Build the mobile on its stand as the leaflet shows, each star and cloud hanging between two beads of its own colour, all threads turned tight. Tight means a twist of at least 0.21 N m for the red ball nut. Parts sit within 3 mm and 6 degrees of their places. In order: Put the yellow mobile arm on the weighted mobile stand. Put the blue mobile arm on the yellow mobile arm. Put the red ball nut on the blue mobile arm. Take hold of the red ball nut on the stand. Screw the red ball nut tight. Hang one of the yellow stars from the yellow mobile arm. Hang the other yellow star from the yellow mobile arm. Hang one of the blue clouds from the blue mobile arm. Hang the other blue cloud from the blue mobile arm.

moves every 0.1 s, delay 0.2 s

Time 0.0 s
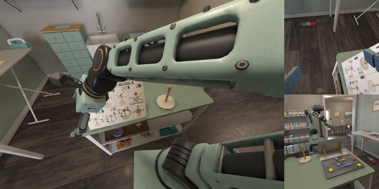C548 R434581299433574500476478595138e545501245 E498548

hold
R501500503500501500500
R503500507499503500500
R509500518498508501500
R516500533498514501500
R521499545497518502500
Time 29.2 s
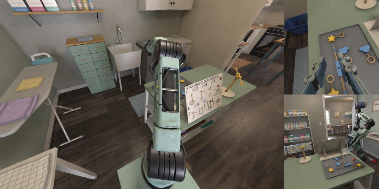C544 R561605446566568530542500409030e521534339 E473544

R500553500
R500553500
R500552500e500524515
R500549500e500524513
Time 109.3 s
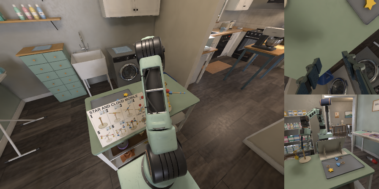C544 R514620447502594535400499509053e503534339 E473544

R499500500
hold
hold
B500502500
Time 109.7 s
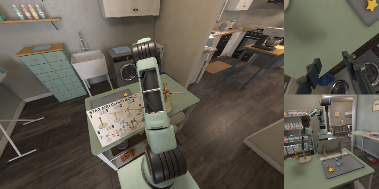C544 R513621448504594534400501509053e502535339 E473544

B500507500
B500513500
B500518501
B500523501
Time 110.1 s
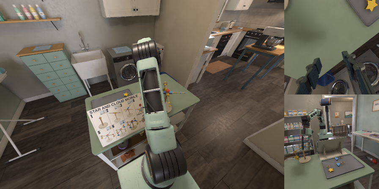C544 R513621448503594534400500509053e501535339 E473544

B499527501
B499530501
B499533501
B500535501
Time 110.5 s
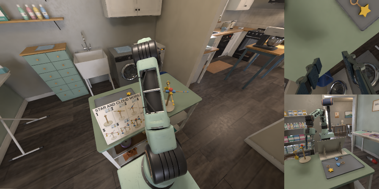C544 R513621448503594534400500509053e502535339 E473544

B500537501
B500536501
B499535501
B499533501
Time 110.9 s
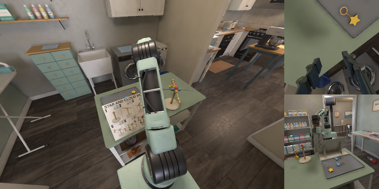C544 R513621448503594534400500509053e500535338 E473544

B499531501
R500500500 B500528501
B500524501
B500519501
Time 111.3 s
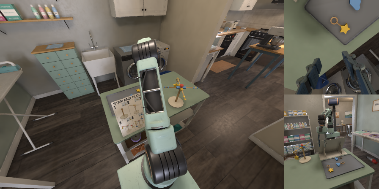C544 R513621448503594534400500509053e500535338 E473544

B500514500
B500509500
hold
hold
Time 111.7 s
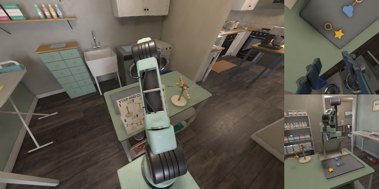C544 R513621448503594534400500509053e502535339 E473544

R501501500
R501504500
R501511501
R502527501
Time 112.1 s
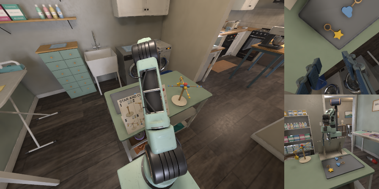C544 R513621448503594534400500509053e502535339 E473544

R501542500
R500552500
R500555500
R500558500
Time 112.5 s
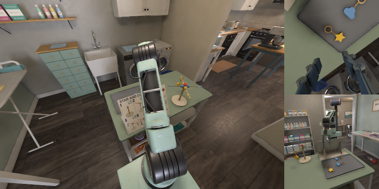C544 R514632448503594534400500509053e502538342 E473544

R500556500
R500552499
R500546499
R500531500
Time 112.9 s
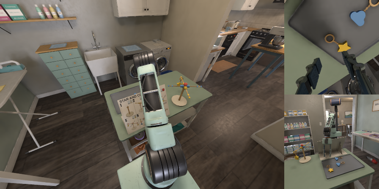C544 R514656448503594534400500509053e502548348 E473544

R500517500
R500505500
hold
R500500500
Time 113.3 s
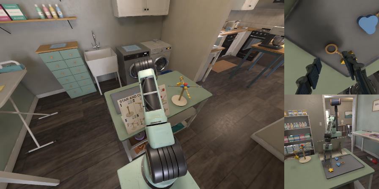C544 R514671448503594534400500508053e502556352 E473544

hold
R500502500500501501500
R499509502499504501500
R499518504499507500500
R498526507500508500500
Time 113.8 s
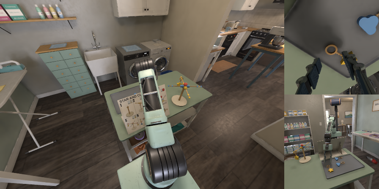C544 R513672449503594534401499511053e502558353 E473544

R499530507500507500500
R500522506500504500500
R500513503
hold
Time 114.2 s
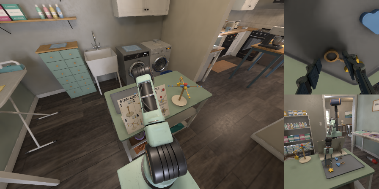C544 R513684451507594532402500521053e500569355 E473544

hold
R500500500
hold
R500500500500499500500
R500500501501493499500
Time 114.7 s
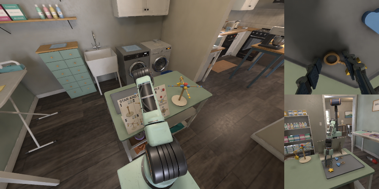C544 R513685451507594533402500521053e500570356 E473544

R500499502501488499500
R500499501501491500500
R500500500500497500468
R499500500500500500500
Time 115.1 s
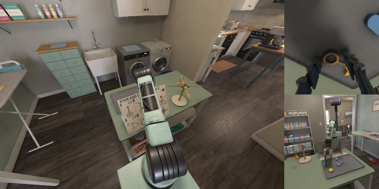C544 R513685452504594534401501511053e502569356 E473544

hold
hold
hold
hold
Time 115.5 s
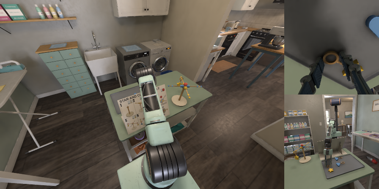C544 R513684452503594534400500509036e503569356 E473544

R500499500
R500495500
R500488500
R500470500
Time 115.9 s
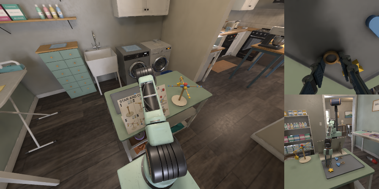C544 R513684452503594534400500509035e503569356 E473544

R500453500
R500440499
R500437499
R501434500
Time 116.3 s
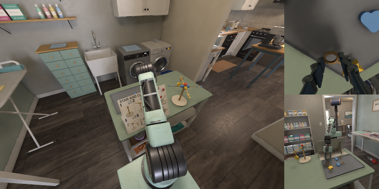C544 R513669452503594535400500509035e502556352 E473544

R503434499500501501500
R510434497502507503500
R521435494504515507500e505466478
R533435489506525513500
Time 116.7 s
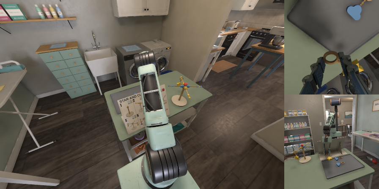C544 R514641451503593535401499511035e503541344 E473544

R543439485509533518500
R549447482510538521500
R548461479509537523500
R545479478509536525500
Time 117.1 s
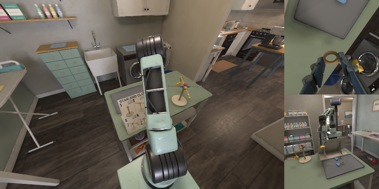C544 R529613445501589546416476548035e509524330 E473544

R546491476509536526500
R544498474509534528500
R542499472509533529500
R540500471508532530500
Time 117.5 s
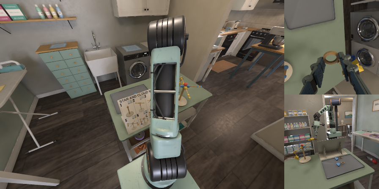C544 R548605435498580560467443575035e518514317 E473544

R538500469507531532500
R537500467507530534500
R536499466508528535500
R534499465508526535500
